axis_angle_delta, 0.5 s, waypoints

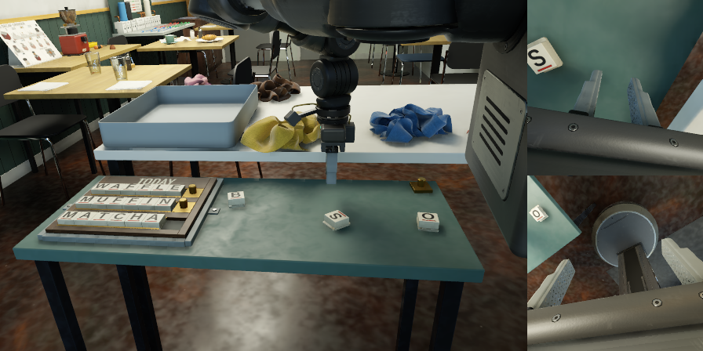R 322 -78 330, 0 0 -100, -26 -97 0, 110. L 513 346 61, 0 0 -100, 99 14 0, 34. Base. Camera -294 274 437, 87 24 -42, 25 -97 -5

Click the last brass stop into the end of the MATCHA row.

right position: 0.0 0.0 0.0
left position: 7.4 -17.8 -0.5; rotation: -0.19 -0.32 0.93 1.5
base: 0.0 0.0 0.0
